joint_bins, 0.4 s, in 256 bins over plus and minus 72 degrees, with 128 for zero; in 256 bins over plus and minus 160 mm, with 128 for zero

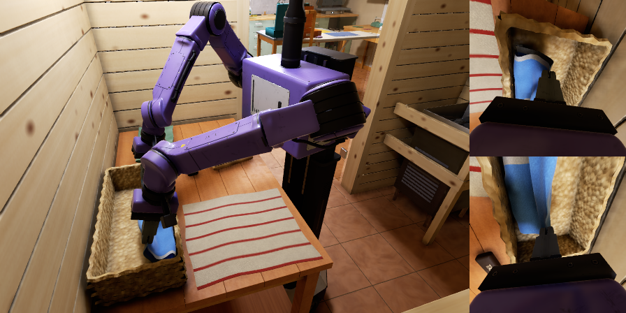R joints 145 -15 21 97 -15 -38 147, 548 -63 907, 31 -8 -95, 95 -2 31, 2. L joints 123 33 44 92 -57 -57 -41, 611 185 907, 31 -8 -95, 92 -22 32, 2. Torso joints 696. Base. Camera 657 673 1418, -43 -72 -54, -86 51 0

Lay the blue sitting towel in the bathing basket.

105 128 120 109 117 133 129 3 108 115 132 102 127 136 118 7 128 128 128 128
